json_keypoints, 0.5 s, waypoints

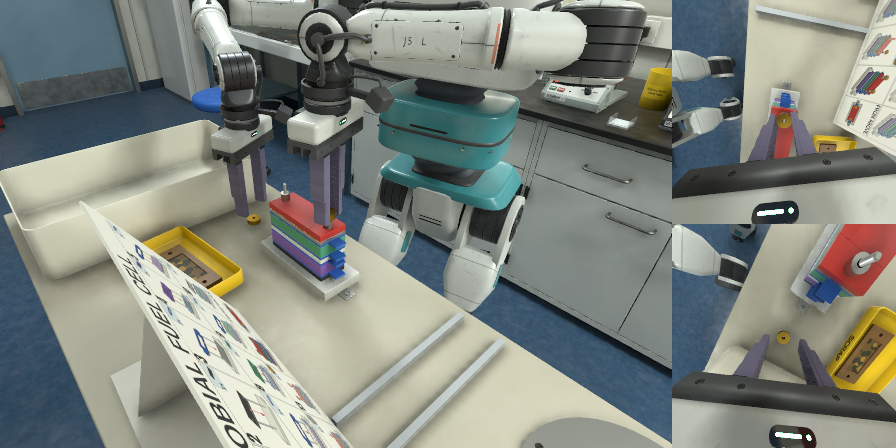R 413 -248 52, 0 0 -100, 99 16 0, 54. L 471 -18 143, 0 0 -100, 100 6 0, 25. Base. Camera 930 305 499, -69 -46 -56, -56 83 1
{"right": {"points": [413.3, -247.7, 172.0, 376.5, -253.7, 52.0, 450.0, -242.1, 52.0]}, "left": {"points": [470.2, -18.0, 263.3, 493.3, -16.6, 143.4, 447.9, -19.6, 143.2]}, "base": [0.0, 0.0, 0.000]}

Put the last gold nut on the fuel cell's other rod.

{"right": {"points": [413.2, -247.9, 172.0, 376.5, -253.9, 52.1, 449.9, -242.3, 52.0]}, "left": {"points": [470.5, -17.8, 263.3, 479.2, -32.0, 143.3, 462.2, -4.1, 143.2]}}
